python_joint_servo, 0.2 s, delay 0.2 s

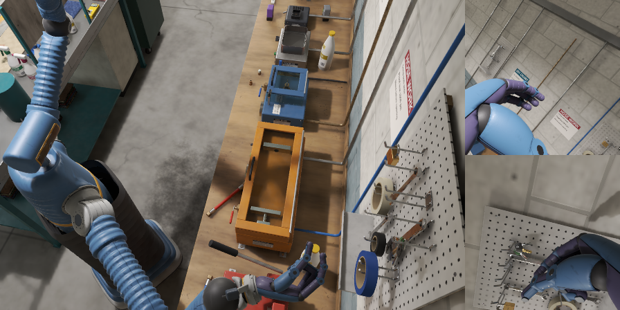R joints -44 82 111 88 63 -54 123, 364 -967 1807, 89 9 45, 23 -94 -26, 7, tips 17 27 144, 15 62 142, 6 34 81, -9 31 70. L joints 124 32 -39 89 -92 73 -69, 432 62 2017, 5 -100 -8, -99 -5 -9, 116, tips 15 27 139, 23 -111 142, 6 -111 142, -11 -112 137. Torso joints 474. Camera 90 -1053 2594, 33 43 -84, 75 -66 -4
right.servo_j([-0.769, 1.439, 1.938, 1.531, 1.098, -0.938, 2.147])
right.gripper.move(0.007)
right.move_thumb(0.017, 0.027, 0.144)
right.move_index(0.015, 0.062, 0.142)
right.move_middle(0.006, 0.034, 0.081)
right.move_ring(-0.009, 0.031, 0.070)
left.servo_j([2.169, 0.560, -0.673, 1.554, -1.606, 1.271, -1.202])
left.gripper.move(0.116)
left.move_thumb(0.015, 0.027, 0.139)
left.move_index(0.023, -0.111, 0.142)
left.move_middle(0.006, -0.111, 0.142)
left.move_ring(-0.011, -0.112, 0.137)
torso.move(0.474)

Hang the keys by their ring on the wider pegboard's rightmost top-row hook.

finish()
